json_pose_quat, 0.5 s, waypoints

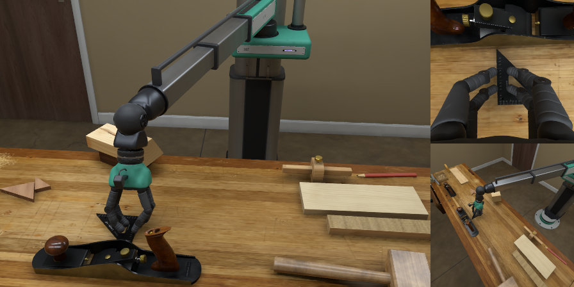R 1202 -312 24, 38 0 -92, -1 -100 0, 16, tips 18 -16 147, 18 16 147, -18 16 147, -18 -16 147. Camera 1891 -57 685, -85 -7 -53, -8 100 0
{"arm": {"position": [1.202, -0.312, 0.024], "rotation": [0.001, 0.981, -0.005, 0.196], "gripper": 0.016, "thumb": [0.018, -0.016, 0.147], "index": [0.018, 0.016, 0.147], "middle": [-0.018, 0.016, 0.147], "ring": [-0.018, -0.016, 0.147]}}

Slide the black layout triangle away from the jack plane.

{"arm": {"position": [1.203, -0.312, 0.024], "gripper": 0.000, "thumb": [0.018, -0.006, 0.147], "index": [0.018, 0.006, 0.147], "middle": [-0.018, 0.011, 0.147], "ring": [-0.018, -0.010, 0.147]}}
